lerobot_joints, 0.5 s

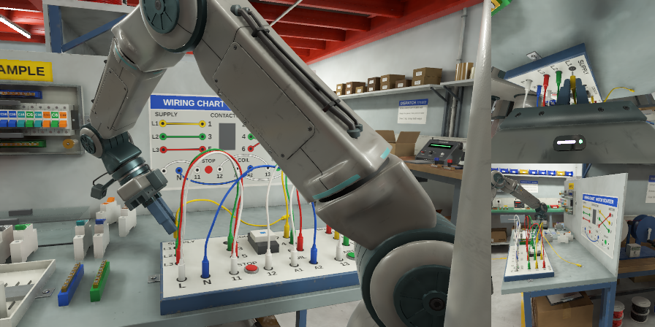R joints -48 37 -26 92 -6 83 143, 476 157 74, -28 -51 -81, 88 -48 0, 10. Torso joints 472. Base. Camera -118 289 292, 88 -45 -14, -45 -89 2
{"j1.pos": -47.8, "j2.pos": 37.2, "j3.pos": -26.4, "j4.pos": 91.9, "j5.pos": -6.0, "j6.pos": 82.7, "j7.pos": 143.3, "grip.pos": 9, "t1.pos": 472.3, "forward.pos": 0.0, "left.pos": 0.0, "turn_left.pos": 0.0}

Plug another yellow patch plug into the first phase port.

{"j1.pos": -47.7, "j2.pos": 37.8, "j3.pos": -26.3, "j4.pos": 92.8, "j5.pos": -5.9, "j6.pos": 81.2, "j7.pos": 143.4, "grip.pos": 0, "t1.pos": 472.3, "forward.pos": 0.0, "left.pos": 0.0, "turn_left.pos": 0.0}
